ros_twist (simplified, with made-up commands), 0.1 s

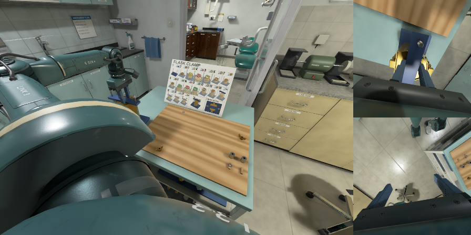R 384 -243 325, 0 0 -100, 0 100 0, 110. L 232 661 171, 0 1 -100, -87 -50 0, 34. Base. Head 50 40. Camera 83 66 516, 48 59 -65, 77 -64 0

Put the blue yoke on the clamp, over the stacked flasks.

right_twist: {linear: {x: 0.000, y: 0.000, z: 0.000}, angular: {x: 0.00, y: 0.00, z: 0.00}}
right_gripper: {position: 0.110}
left_twist: {linear: {x: 0.002, y: 0.001, z: -0.019}, angular: {x: -0.04, y: 0.00, z: 0.00}}
left_gripper: {position: 0.046}
cmd_vel: {linear: {x: 0.000, y: 0.000}, angular: {z: 0.00}}
head: {pan: 0.00, tilt: 0.00}
